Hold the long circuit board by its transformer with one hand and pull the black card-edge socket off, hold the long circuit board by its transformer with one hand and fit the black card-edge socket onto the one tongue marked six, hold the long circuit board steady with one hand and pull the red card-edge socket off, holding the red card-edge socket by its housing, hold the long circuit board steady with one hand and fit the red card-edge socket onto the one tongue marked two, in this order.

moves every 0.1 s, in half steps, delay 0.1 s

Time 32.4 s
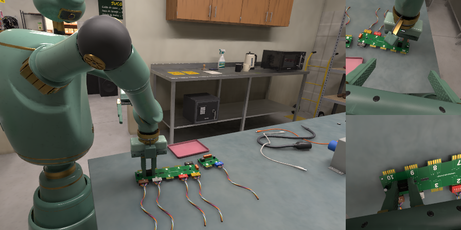C520 R483610401499600502597501524019e471504350 L471578434518572432403501475110e447560538

R499484497
R511484483500504500500
R523490467500508500500
R541494445500512500500
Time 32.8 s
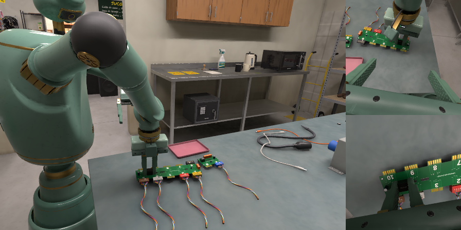C520 R487607396498600502598501521019e468503347 L471578434518571432403501475110e447560538

R551496433498514499500
R544500440498514499500
R531504458498510499500
R515508479
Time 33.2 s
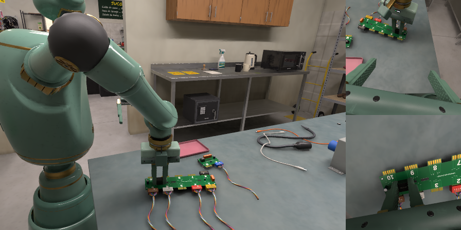C520 R495608386498600502599501513019e463505342 L471578434518571432403501475110e447560538

R506510494
R500508500
R500506500
hold
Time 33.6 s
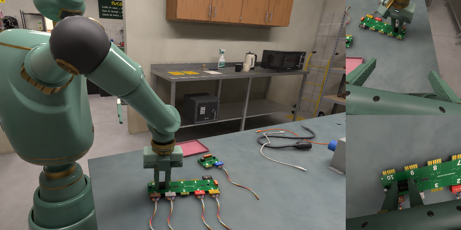C520 R496610385499600502599501512019e464506342 L471578434518572432403501475110e447560538

hold
hold
R500498500500500500500
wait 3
R499500502500500500510
hold
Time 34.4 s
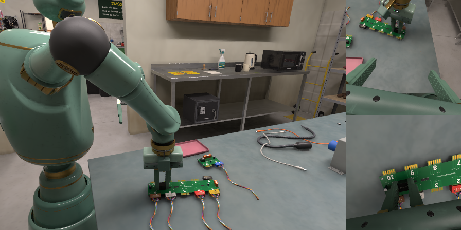C520 R496610385499600502599501512020e464506342 L471578434518572432403501475110e447560538

R498498499
R498484499
R498468499
R500440500
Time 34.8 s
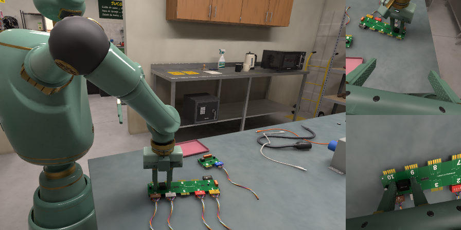C520 R496608385499600502599501512029e462504341 L471578434518572432403501475110e447560538

R499418502
R497400501
R498392499499502502540
R498404499499502502540
